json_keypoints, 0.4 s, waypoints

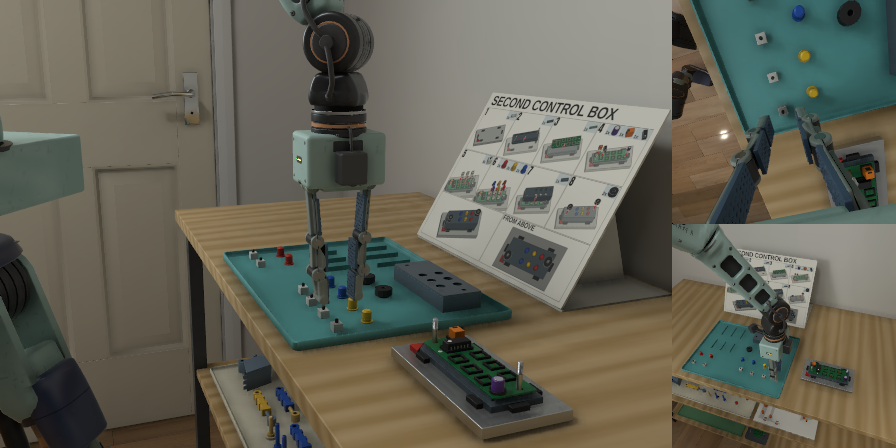R 482 115 68, 0 0 -100, 80 60 0, 30. Base. Camera 708 -655 338, -28 93 -24, 96 29 0
{"arm": {"points": [481.7, 115.2, 187.7, 461.7, 100.1, 67.7, 501.7, 130.0, 67.7]}, "base": [0.0, 0.0, 0.000]}

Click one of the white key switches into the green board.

{"arm": {"points": [480.1, 116.3, 151.2, 460.3, 101.0, 31.2, 500.1, 131.1, 31.2]}, "base": [-0.2, 0.1, 0.000]}
